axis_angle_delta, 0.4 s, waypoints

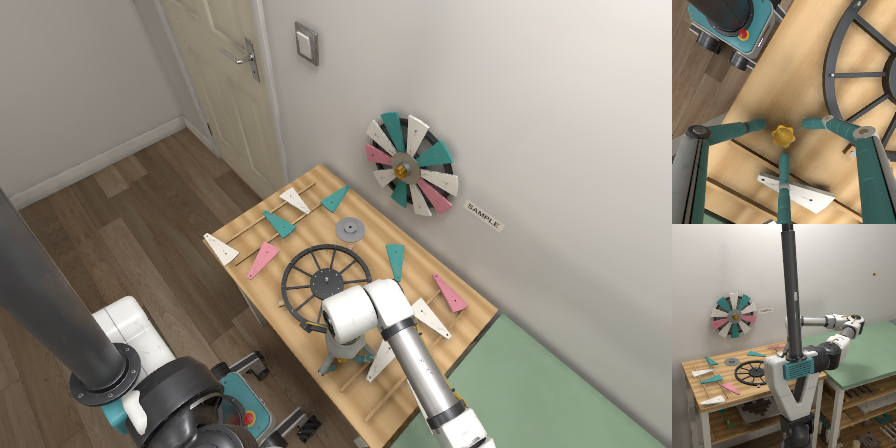R 376 -191 12, 0 0 -100, 100 3 0, 57, tips 0 -35 200, 31 18 199, -29 17 200. Camera 223 -313 867, 40 39 -83, 71 -71 1

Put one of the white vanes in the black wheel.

position: 0.0 0.0 0.5; gripper: 5.8; thumb: 0.0 -0.1 0.0; index: 0.0 0.0 0.0; middle: -0.1 0.1 0.0
